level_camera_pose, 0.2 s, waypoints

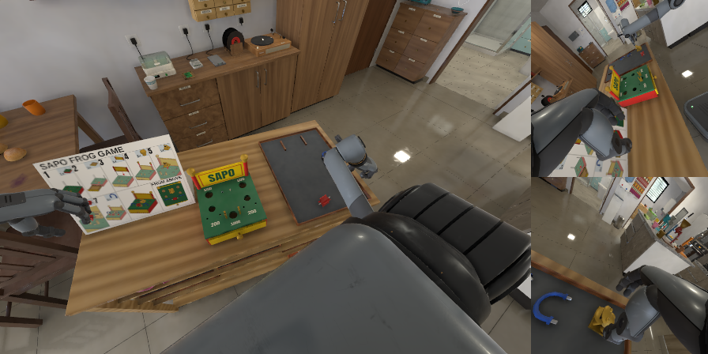R 378 637 470, 0 100 1, 99 0 16, 66, tips 17 5 123, 27 88 125, 6 88 125, -13 40 66. L -469 438 175, 1 100 -1, -73 0 -68, 35, tips 17 -21 123, 26 -72 125, 6 -73 124, -15 -73 121. Base. Head -33 54. Camera 1596, 0 81 59, 100 0 0
R594659368500600501599500516066t500500500i500500500m500500500r500500500 L383610294501600499427500432035t500500500i500500500m500500500r500500500 B500500500 E500500

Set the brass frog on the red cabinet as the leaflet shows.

R594661367500600501599500517062t500504500i500497500m500497500r500500499 Li500501500
